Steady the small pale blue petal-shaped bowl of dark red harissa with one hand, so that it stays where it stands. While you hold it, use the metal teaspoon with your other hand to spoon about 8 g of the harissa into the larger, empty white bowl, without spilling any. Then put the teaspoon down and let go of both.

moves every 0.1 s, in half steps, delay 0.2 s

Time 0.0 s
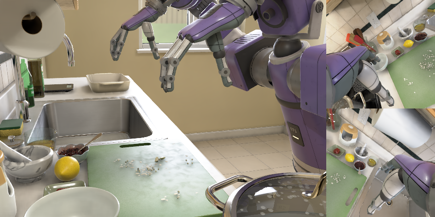C516 R480522472500600500403500475096t515488623i521606624m504606625r487607622e534480548 L515525388500600500597500526096t515512623i521394624m504394625r487393622e602481352

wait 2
Li501500500r500511501
Li502500500m501500500r500542494
Li502500500m502500500r502563467
Lm502500500r503549448
Lr502521457
Lr501502478
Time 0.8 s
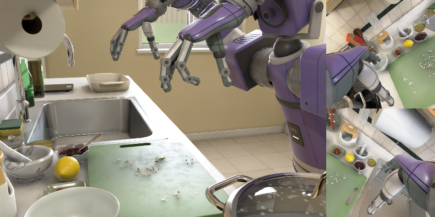C516 R480522472500600500403500475096t515488623i521606624m504606625r487607622e534480548 L515525388500600500597500526096t515512623i523395624m505394625r488440612e602481352

Lr500499492
hold
Rm500498500
Ri498500500m500481499r500489501
Ri496500500m500456485r500458494
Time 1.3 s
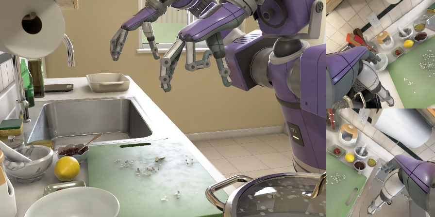C516 R480522472500600500403500475096t515488623i521606624m504606625r487607622e534480548 L515525388500600500597500526096t515512623i523394624m506394625r490460566e602481352

Ri495500500m502446462r502437467
Rm502461457r503451448
Ri498500500m502484471r502480459
Rr501497481
Rm500499494r500499493
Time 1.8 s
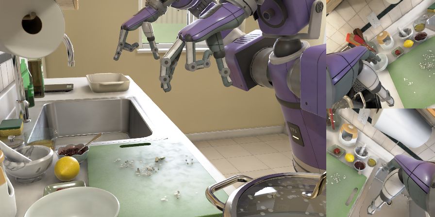C516 R480522472500600500403500475072t515488623i516604624m506545584r490540580e534480548 L515525388500600500597500526096t515512623i523394624m506394625r490460566e602481352

Ri500499500m500500495r500500495 Li500502501
R500502500497504497500t500506501i500494501 L497502494500500506500t500494501i500509501m500506500
R500502503494512492500t500511501i500489501r500501498 L493504482499498513500t500489501i500514501m500512500
R501504504489522486500t500512501i500486501 L488506469496498521500t500488501i501512500m500512500
R501506504486528480500t500513500i500486500 L484508459495498528500t500488500i501510500m500512500
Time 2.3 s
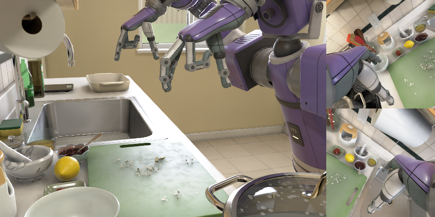C516 R480522472502600499403501477065t515492624i515601625m506544574r490540567e534480548 L514525387497600500597503526094t515508624i523402626m506398625r490460566e602481352

R500506506483532478500t500512500i500487500 L481506456496500533500t500488500i500511500m500512500
R501508507481536476500t500513500i500487500 L480504455497504537500t500487500i500511500m500512500
R501508507481538476500t500513500i500488500 L480502461496506538500t500488500i500511500m500512500
R503510508483540475500t500511500i500488500 L481498465496510538500t500489500i500512500m500512500
R503510508483540475500t500509500i500490500 L483492475497512537500t500490500i500512500m500512500
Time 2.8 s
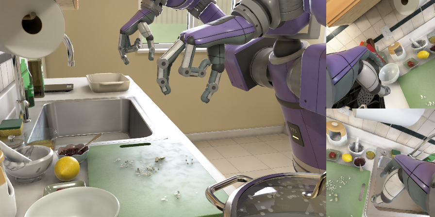C516 R481524473518596480402519504034t515512624i515578625m506544574r490540566e533481548 L508526376468595497592531525054t515488624i524420626m506418625r490460566e609495343

R504510510483540475500t500509500i500496500 L484490482499516535500t500491500i500506500m500505500
R504510510484542476500t500499500i500499500 L487486490499518535500t500496500i500504500m500505500
R506510511484542476500t501507498i501490498m500500499r500500499 L491482497500518534500t500497500m500504500
R506510511484542476500t500502500i500498500m500500501r500500501 L492478506500520534500i500503499m500502499
R506510511486540477500t500506499i500496499m501500500r500501500 L493478513499520533500t501490497i499505498m500505498r500500498
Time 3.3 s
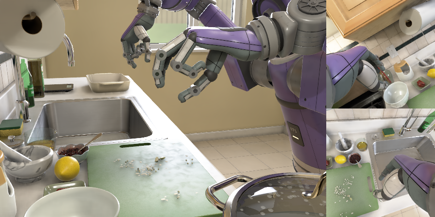C516 R483526474527586457417544535018t515523624i516568625m506544574r490540566e533482549 L503523371439579502579561512028t515476624i524433626m506431625r490460566e613520336

R507510510489540477500t501515496i502488496m500500497r500501498e500512511 L496478518499520533500t500498500i500501500m500501500r500501500
R509510511489540477500t499500500i499501500m499500500r500499500 L497474523496522533500t500494499i500502500m500503500r500500499
R509512511489542477500t500504499i500497499m500500499r500499499 L497472528493522533500t500491498i500503499m500504499r500500497
R509510511489544477500t499493503i498509503m500500502r500500501 L499474533492522531500t500502501i500497501m500498501r500500501
R510510513489544477500t500495502 L500474537492522531500i500496501m500497501
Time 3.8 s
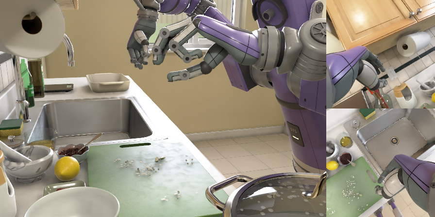C516 R485528477523573436447565555004t515532623i516559624m506543573r490540565e534485552 L501515376419557515557582497017t515469623i524437625m506436625r490460565e614538335

R510510513489542477500r500500501 L499474538489520531500i500496501
R509510511490544479500 L500476542485520530500
R509512511490544479500 L502478544480520528500
R511510511491544477500 L503482542478518528500t500501500
R513510513491544477500 L503484542475516526500
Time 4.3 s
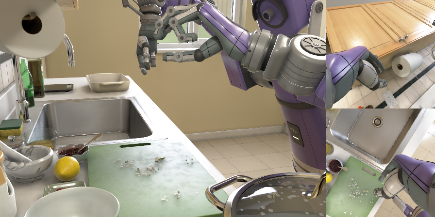C516 R486531479507562422486578561012t515527625i515565626m506543574r490540566e536487556 L501508387410535526530593478023t515472625i524434626m506434625r490460566e612542335

R511510511490544479500 L502488544473514524500
R511510511490544479500 L502490541472512523500
R510510513490542479500 L502494538470512521500
R511510511490544479500 L502498535468510519500
R511508511490544479500 L502502535466508517500
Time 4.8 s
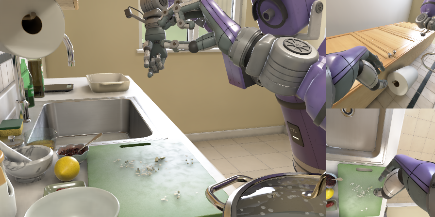C516 R489533482486556418527582551012t515527625i515565626m506543574r490540566e540489561 L501503399407521531504588453023t515473625i524434626m506434625r490460566e604543335

R513508510490544479500 L500504534466508517500
R511510511490544479500 L500508531466508517500
R511510511490542479500 L499510530466506514500
R510510510487542479500 L497512528465506513500
R510510510486542477500e514532525 L497514525463506514500
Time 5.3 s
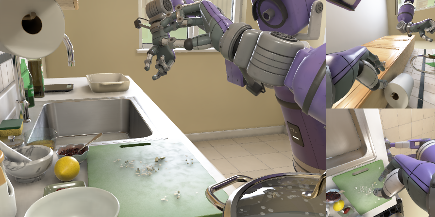C516 R491536485463553424559577525012t515527625i515565626m506543574r490540566e545493566 L501504408407515533486568428024t515473625i524434626m506434625r490460566e600535334

R510512510486542477500e513536524 L496518524465504513500
R509512508484542479500 L495520523465504513500
R507512507483540478500 L495522523465506513500
R506512506481540476500 L493524521463506512500
R503514506479538476500 L490526521463506512500
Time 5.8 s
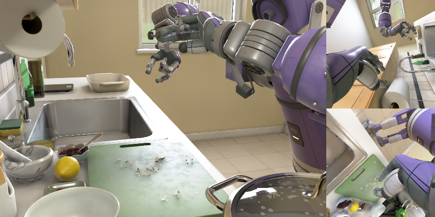C516 R493538488445552435576564487012t515527625i515565626m506543574r490540566e549502573 L500509415406513532475538411024t515473625i524434626m506434625r490460566e595528334

R503516506477536475500 L490526521463506512500
R499518504476534473500e494602520 L489530520463506512500
R497520500474532472500e473652507 L486532517463508512500
R491520497471528469500 L483534517465510510500
R487522496471526466500 L482538519465510510500
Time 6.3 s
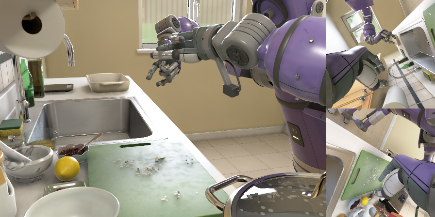C516 R493543490437554444577539450012t515527625i515565626m506543574r490540566e551520579 L497516420407514533467502406024t515473625i523434626m506434625r490460566e589522335

R483524494473522465500 L482538516465510510500
R479526490474520463500 L480540517463512512500
R467528485477516461500e489518492 L476544519466514512500
R456530479478512459500e470518482 L472546517468514510500
R445532471481512456500e449538464 L470552516468516513500
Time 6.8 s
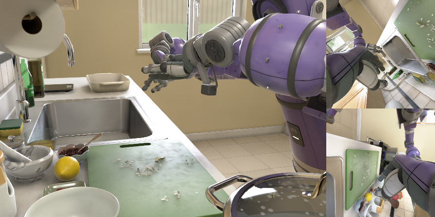C516 R489549488443559443570498428012t515527625i515566626m506544574r490540566e547547576 L492527425409516538459467415024t515473625i523434626m506434625r490460566e580518338

R433532462487512453500e430552445 L469554517469518514500
R420532450494514452500e416548429 L465556519469520514500
R412530438501516453500e410534414 L463554517470520516500
R406526430504516456500 L461558517473520519500
R405522426505518455500 L458560517475518520500
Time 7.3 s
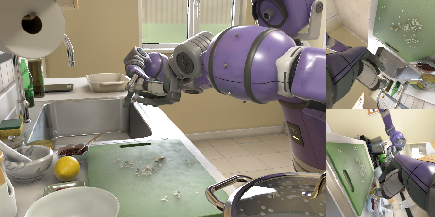C516 R474558479463571440554464424012t515527625i515566626m506543574r490540566e531557564 L485540430413517547453441434024t515473625i524434626m506434625r490460566e567518342

R410520429505520458500 L459560519475516520500
R416514431505520460500 L462554519476516521500
R427508443504518465500 L465548516478512520500
R439504454504516467500 L469544512482510519500
R453500465501512473500 L475536512485508516500
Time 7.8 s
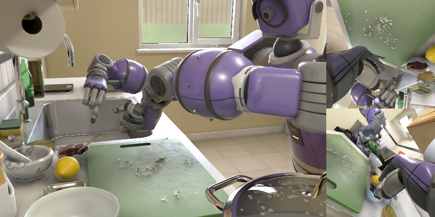C516 R449564458489585448521451416012t515527625i515566626m506543574r490540566e509557537 L473557436420514559458418462024t515473625i524434626m506434625r490460566e555522349

R466498475503510480500 L480528509489504511500
R479500487503506489500 L489516506493502507500
L497506503
R499500501500502500500
hold
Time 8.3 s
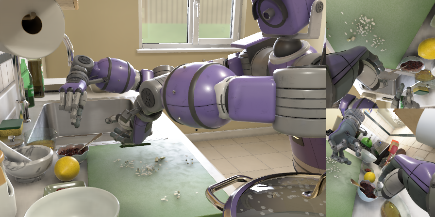C516 R440564451502587450504450413012t515527625i515566626m506543574r490540566e501549521 L467564439422511562466410473024t515473625i524434626m506434625r490460566e549524353

hold
R499504499 L497502500
R497512497 L493508504
R497522494 L486516509
R496530493 L480522511500500497500
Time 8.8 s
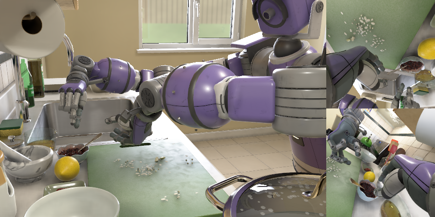C516 R439565450502587450503450413012t515527625i515566626m506543574r490540566e501550521 L467564439422511561466410473024t515473625i524434626m506434625r490460566e549524353

R496536493 L477526514
R496538493 L477528514501500499500
R496532493 L479524516
R497526494 L477520514
R500522497 L479514513
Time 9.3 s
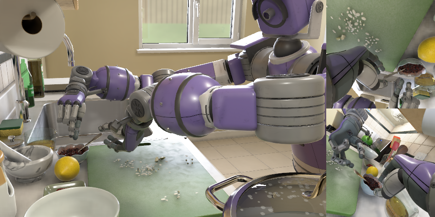C516 R438573449502587450503450413012t515527625i515566626m506543574r490540566e501552518 L462571442422512562464411473024t515473625i524434626m506434625r490460566e544528358

R501520499 L485508513
R501516499 L486504511
R500510497 L486504511
R499504499 L487504510
L490502507
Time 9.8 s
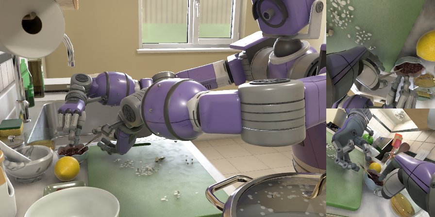C516 R438579448502587450503450413012t515527625i515566626m506543574r490540566e502554517 L457574446422512562464411473024t515473625i524434626m506434625r490460566e540531362

L496500504
hold
hold
Rt500505500i500495500
Rt500507500i501494500
Ri501493500
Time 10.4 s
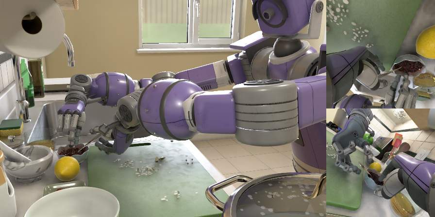C516 R438579448502587450503450413012t515527625i515565626m506543574r490540566e502554516 L455574447422512562464411473024t515473625i524434626m506434625r490460566e538532364

Rt500506500i501493500
Rt499505500i500494500
Rt500505499i501493499
Rt500506499
Rt500503500
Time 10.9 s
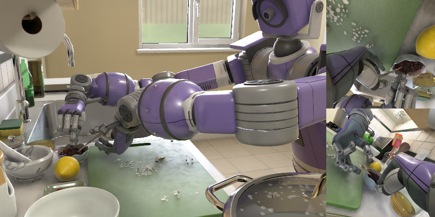C516 R438579448502587450503450413000t515536625i516555626m506543574r490540566e502554516 L455574447422512562464411473024t515473625i524434626m506434625r490460566e538532364

Rt500505498i500495498m500500499r500500499
Rm500500497r500500497
Rt501506498i501494498
Ri501495499m500500497r500500497
Lt500497500i500503500m500502500
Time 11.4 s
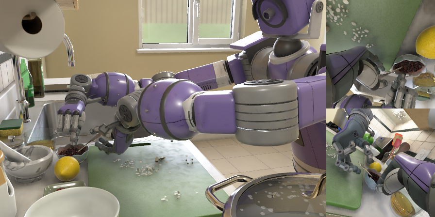C516 R438579448502587450503450413000t515538624i517552625m506544572r490540564e502554516 L455574447422512562464411473024t515473625i524434626m506434625r490460566e538532364

Rm500500497r500501498 Lt500494500i500506500m500505500
hold
Lt500495500i500506500m500505500
Lt500495500i500506500m500505500
Lt500495500i500506500m500505500
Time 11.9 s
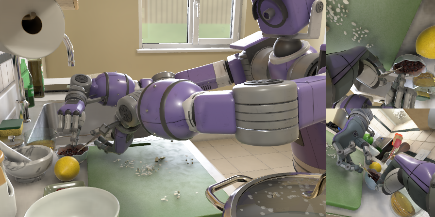C516 R438579448502587450503450413000t515538624i517552626m506544568r490541561e502554516 L455574447422512562464411473013t515467625i524439626m506439625r490460566e538532364

Lt500495500i500506500m500505500
Lt500495500i500506500m500505500
Lt500495500m500505500
Lt500494498i499504498m500502499
Lt501488495i498506497m500504497r500500497
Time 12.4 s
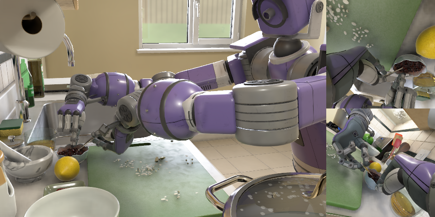C516 R438579448502587450503450413000t515538624i517552626m506544568r490541561e502554516 L455574447422512562464411473000t515461625i524447627m506446626r490460566e538532364

Lt502482492i497509496m500506496
Lr500500497
Li498511496m499507496r500500497
hold
Lr500500497
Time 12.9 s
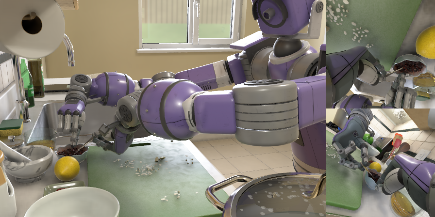C516 R438579448502587450503450413000t515538624i517552626m506544568r490541561e502554516 L455574447422512562464411473000t516459624i523447626m507447625r490460563e538532364

hold
Li497509496r500499497
L500500500497500503500
L501500501494500506500
L503498503493500510500r500499498
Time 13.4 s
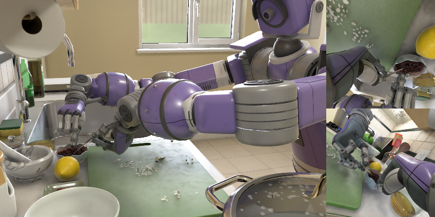C516 R438579448502587450503450413000t515538624i517552626m506544568r490541561e502554516 L455574447422512562464411473000t516460624i525448626m506447625r490459558e538532364

L504498501492500511500e500476500
L503498500492500511500
L504498501490500513500m500506497r500499499
L506498500490500513500
L507500499490500513500
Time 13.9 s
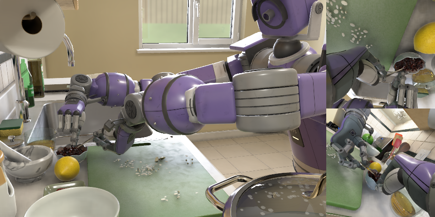C516 R438579448502587450503450413000t515538624i517552626m506544568r490541561e501555516 L456574447421509561473406479000t516460624i525448626m506447625r490458556e538527364

L506500497490500513500e501482501
L506498497490500513500
L507496499490500510500
L507494499490500510500
L507490499492500511500
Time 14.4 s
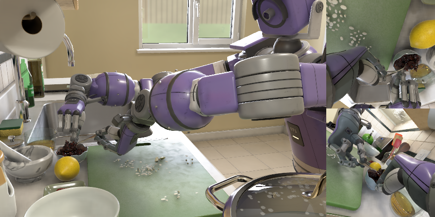C516 R438579448502587450503450413000t515538624i517552626m506544568r490541561e502554516 L457573447420505560485402489000t516460624i525448626m507447625r490457555e538523365

L506492497493500510500
L504494499496500507500
hold
hold
hold
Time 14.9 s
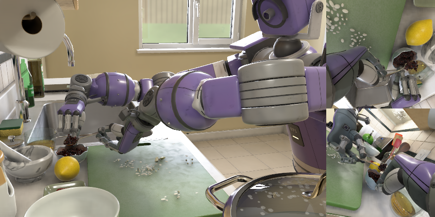C516 R438579448502587450503450413000t515538624i517552626m506544568r490541561e502554516 L459571446420502560493400495000t516460624i525448626m507447625r490457555e540524363

hold
hold
hold
L500502500501500499500
L499504501506500497500e500498500
L496508501511500494500t503483494i496510496e499500501
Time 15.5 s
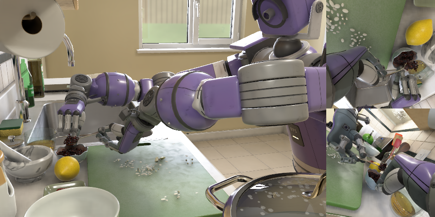C516 R438579448502587450503450413000t515538624i517552626m506544568r490541561e502554516 L459571446420502560493400494000t516460624i525448626m507447625r490457555e540524363

L494510503515500490500e499500501
L492510503515500487500e496490507
L492506503514500486500
L492502500514500486500
L493502499513500484500
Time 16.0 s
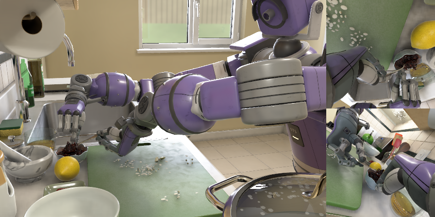C516 R438579448502587450503450413000t515538624i517552626m506544568r490541561e502555516 L458573447420502560486402484000t516459624i523447626m507447625r490457555e539524364

L491500497513500484500
L494500497511500486500
L496502496510500490500
L497500497507502493500
hold
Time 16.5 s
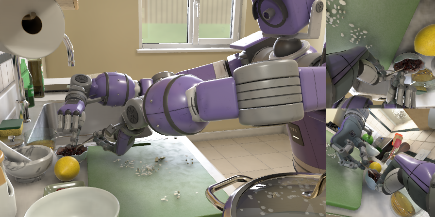C516 R438579448502587450503450413000t515538624i517552626m506544568r490541561e502554516 L456574447421506560473408473000t516459624i523448626m507447625r490457555e539525364

L500500500501500499500
hold
hold
hold
Lt502490496i499506497m499504498
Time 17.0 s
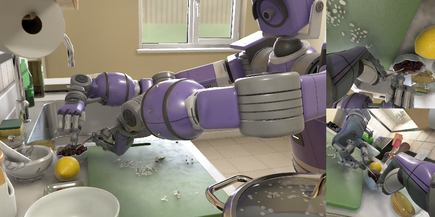C516 R438579448502587450503450413000t515538624i517552626m506544568r490541561e502554516 L455574446421506561469410470000t516459624i523448626m507447625r490457555e539529363

Lt500498500i500501500m500501500
Lt500501500i500499500m500499500
Lt500501500i499499500m500499500
Lt500501500i500498500m500498500
Lt500502500i500497500m500497500
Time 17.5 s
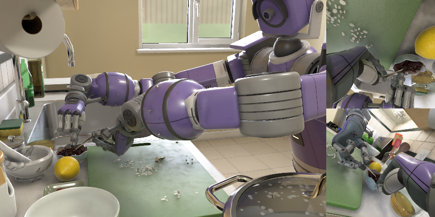C516 R438579448502587450503450413000t515538624i517552626m506544568r490541561e502554516 L455574446421506561469410470000t515461625i524447626m507446625r490457555e539529363

Lt500507499i500491500m500493499r500501503
Lt500511500i500487501m500489500r500502506
Lt500509500i500491500r500503506
Lr500501506
Lr500500505
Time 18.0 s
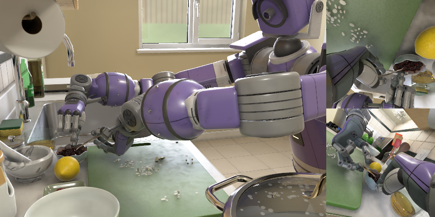C516 R438579448502587450503450413000t515538624i517552626m506544568r490541561e502554516 L455574446421506561469410470015t515468624i523438626m507438625r490459558e539529363

hold
hold
Lm499500500
hold
hold
